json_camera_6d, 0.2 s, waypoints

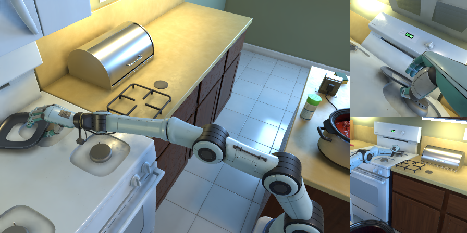R -541 50 1105, -80 42 43, -60 -63 -49, 46, tips 18 24 148, 25 88 149, 5 86 149, -15 87 144, -33 90 130. Camera 838, 6 -75 -66
{"arm": {"position": [-0.541, 0.050, 1.105], "rotation": [-0.066, 0.653, -0.754, -0.597, -0.631, -0.495], "gripper": 0.046, "thumb": [0.018, 0.024, 0.148], "index": [0.025, 0.088, 0.149], "middle": [0.005, 0.086, 0.149], "ring": [-0.015, 0.087, 0.144], "little": [-0.033, 0.090, 0.130]}}

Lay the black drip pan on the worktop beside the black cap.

{"arm": {"position": [-0.538, 0.055, 1.109], "rotation": [-0.066, 0.653, -0.754, -0.608, -0.626, -0.489], "gripper": 0.032, "thumb": [0.018, 0.030, 0.149], "index": [0.025, 0.079, 0.149], "middle": [0.005, 0.079, 0.149], "ring": [-0.015, 0.080, 0.144], "little": [-0.033, 0.082, 0.130]}}
